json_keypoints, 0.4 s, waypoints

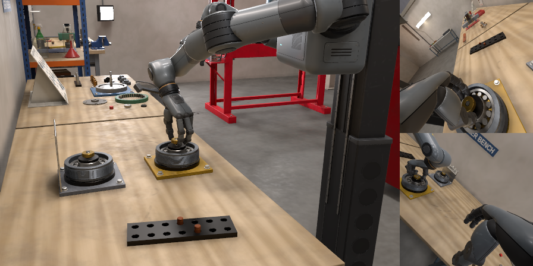R 356 -468 267, 0 0 -100, 95 33 0, 71, tips 17 3 124, 28 90 125, 6 90 125, -13 40 67. L 461 -46 94, 0 0 -100, 51 -86 0, 41, tips 17 -18 124, 26 -75 125, 6 -76 125, -13 -40 64. Camera 575 1158 492, -15 -94 -30, -99 15 0
{"right": {"points": [355.7, -467.0, 386.9, 313.1, -482.4, 266.9, 398.8, -452.7, 266.9], "thumb": [17.2, 2.9, 123.7], "index": [27.5, 90.2, 125.2], "middle": [5.6, 90.0, 124.8], "ring": [-13.1, 40.4, 66.9]}, "left": {"points": [461.0, -46.3, 213.9, 476.3, -72.3, 93.8, 445.2, -19.9, 93.9], "thumb": [16.8, -18.0, 123.5], "index": [26.1, -75.0, 125.2], "middle": [5.6, -75.8, 124.9], "ring": [-13.1, -39.6, 64.4]}}

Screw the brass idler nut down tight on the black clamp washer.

{"right": {"points": [356.1, -466.9, 386.8, 313.3, -482.4, 266.9, 398.9, -452.9, 266.8], "thumb": [17.3, 2.6, 123.6], "index": [27.5, 90.5, 124.4], "middle": [5.6, 89.9, 124.8], "ring": [-13.3, 40.4, 66.5]}, "left": {"points": [461.5, -46.3, 213.1, 488.2, -61.1, 93.1, 434.7, -32.2, 93.0], "thumb": [16.5, -17.3, 123.6], "index": [25.6, -75.2, 125.2], "middle": [5.6, -75.5, 124.8], "ring": [-13.2, -40.3, 66.2]}}
